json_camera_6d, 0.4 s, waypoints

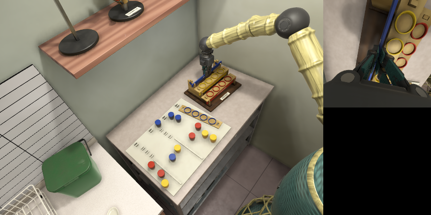R 311 -243 1394, 19 59 78, 64 53 -56, 4. Base. Camera 1123, -16 -61 -77
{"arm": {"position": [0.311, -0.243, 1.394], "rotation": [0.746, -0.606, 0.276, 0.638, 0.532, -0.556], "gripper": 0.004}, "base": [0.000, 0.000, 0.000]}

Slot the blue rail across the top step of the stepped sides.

{"arm": {"position": [0.316, -0.235, 1.405], "rotation": [0.750, -0.594, 0.292, 0.637, 0.530, -0.560], "gripper": 0.000}, "base": [0.000, 0.000, 0.000]}
